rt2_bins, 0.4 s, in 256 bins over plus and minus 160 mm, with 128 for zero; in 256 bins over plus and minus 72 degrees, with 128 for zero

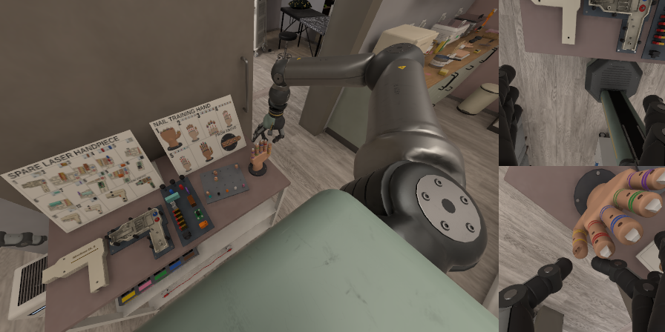R 530 -456 186, 4 2 -100, 73 68 4, 19, tips 0 -19 144, 23 79 145, 0 18 146, -23 79 144. L 427 338 391, 0 0 -100, 0 -100 0, 126, tips 0 76 145, 23 -74 147, 0 -74 147, -23 -74 147. Base. Head -35 53. Camera 116 -43 746, 49 -34 -80, -57 -82 0

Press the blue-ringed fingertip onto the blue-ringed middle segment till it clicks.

0 131 137 171 128 128 164 209 128 126 129 128 140 120 128 129 128 128 140 120 128 128 128 128 128 128 0 128 128 128 128 128 128 128 128 128 128 128 128 128 128 128 128 128
